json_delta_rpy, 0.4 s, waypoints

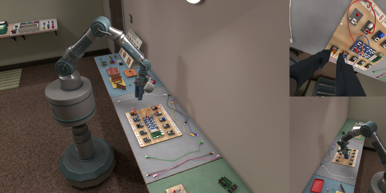R 321 -457 135, -31 -7 -95, -13 -99 11, 22. Base. Camera -499 -1428 1063, 54 60 -58, 73 -68 -3

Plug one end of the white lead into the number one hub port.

{"arm": {"position": {"x": 34.3, "y": 17.2, "z": 19.2}, "rotation": {"roll": -4.8, "pitch": -17.4, "yaw": 1.7}}, "base": {"forward": 0.0, "left": 0.1, "turn_left": 0.0}}
